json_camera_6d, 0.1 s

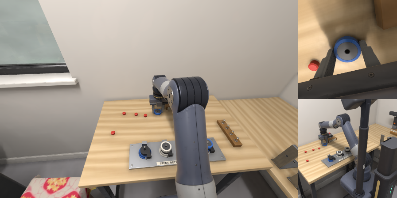R 59 80 808, 0 79 62, 100 -5 7, 49. Base. Camera 584, 0 -78 -62
{"arm": {"position": [0.059, 0.080, 0.808], "rotation": [-0.083, -0.614, 0.785, 0.997, -0.051, 0.066], "gripper": 0.049}, "base": [0.000, 0.000, 0.000]}

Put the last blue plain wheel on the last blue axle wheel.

{"arm": {"position": [0.054, 0.078, 0.784], "rotation": [-0.083, -0.614, 0.785, 0.997, -0.051, 0.066], "gripper": 0.039}, "base": [0.000, 0.000, 0.000]}
